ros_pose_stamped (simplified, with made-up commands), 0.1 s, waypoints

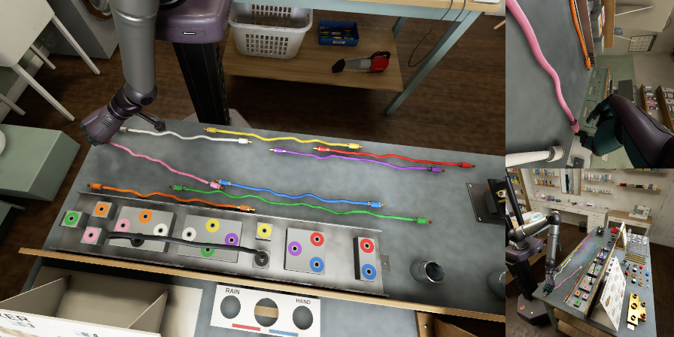R 421 -174 900, -20 -72 -66, 95 -31 4, 11, tips 15 28 125, 15 65 125, 6 43 75, -10 40 66, -21 39 60. Base. Camera 748 342 1506, -41 -5 -91, -13 99 1
pose: {position: {x: 0.4205, y: -0.1740, z: 0.8998}, orientation: {x: 0.743, y: 0.529, z: -0.320, w: 0.258}}
gripper: {position: 0.0112}
thumb: {thumb_x: 0.0149, thumb_y: 0.0281, thumb_z: 0.1245}
index: {index_x: 0.0154, index_y: 0.0652, index_z: 0.1255}
middle: {middle_x: 0.0059, middle_y: 0.0434, middle_z: 0.0748}
ring: {ring_x: -0.0097, ring_y: 0.0399, ring_z: 0.0663}
little: {little_x: -0.0212, little_y: 0.0392, little_z: 0.0599}
base: {forward: 0.0000, left: 0.0000, turn_left: 0.000}

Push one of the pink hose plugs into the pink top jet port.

pose: {position: {x: 0.4209, y: -0.1718, z: 0.8818}, orientation: {x: 0.742, y: 0.528, z: -0.315, w: 0.267}}
gripper: {position: 0.0114}
thumb: {thumb_x: 0.0149, thumb_y: 0.0280, thumb_z: 0.1246}
index: {index_x: 0.0151, index_y: 0.0654, index_z: 0.1256}
middle: {middle_x: 0.0066, middle_y: 0.0426, middle_z: 0.0731}
ring: {ring_x: -0.0096, ring_y: 0.0399, ring_z: 0.0660}
little: {little_x: -0.0210, little_y: 0.0392, little_z: 0.0600}
base: {forward: -0.0001, left: 0.0004, turn_left: 0.000}
